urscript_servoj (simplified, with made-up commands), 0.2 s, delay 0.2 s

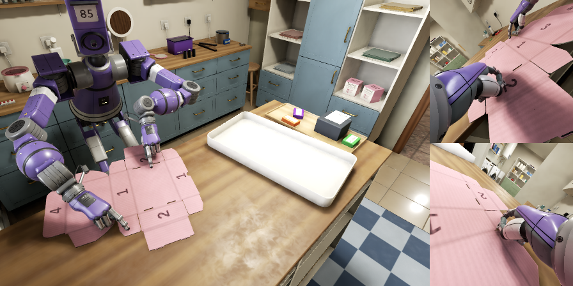R joints 105 36 -63 52 83 -41 -19, 762 -245 -7, 24 11 -97, 88 39 26, 0, tips 33 78 94, 28 109 121, 6 40 64, -10 38 59. L joints 101 33 -75 118 31 -80 65, 541 11 -2, 16 -5 -99, -95 27 -17, 0, tips 33 -78 94, 28 -114 121, 6 -40 64, -10 -38 59. Torso joints 304. Base. Camera 1333 -301 685, -62 51 -60, 62 78 3
right: servoj([1.8338, 0.6256, -1.1044, 0.9019, 1.4570, -0.7237, -0.3257])
right: rq_move(255)
right: set_thumb([0.033, 0.078, 0.094])
right: set_index([0.028, 0.109, 0.121])
right: set_middle([0.006, 0.040, 0.064])
right: set_ring([-0.010, 0.038, 0.059])
left: servoj([1.7626, 0.5779, -1.3106, 2.0604, 0.5494, -1.3904, 1.1406])
left: rq_move(255)
left: set_thumb([0.033, -0.078, 0.094])
left: set_index([0.028, -0.114, 0.121])
left: set_middle([0.006, -0.040, 0.064])
left: set_ring([-0.010, -0.038, 0.059])
set_torso([0.304])
set_base([0.000, 0.000, 0.0000])

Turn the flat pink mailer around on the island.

right: servoj([1.8779, 0.5076, -1.1905, 0.8321, 1.3978, -0.6913, -0.2239])
right: set_index([0.028, 0.103, 0.124])
left: servoj([1.7509, 0.5560, -1.3222, 2.1242, 0.5589, -1.4730, 1.1736])
left: set_index([0.028, -0.095, 0.126])
set_torso([0.303])
set_base([0.000, 0.000, 0.0001])
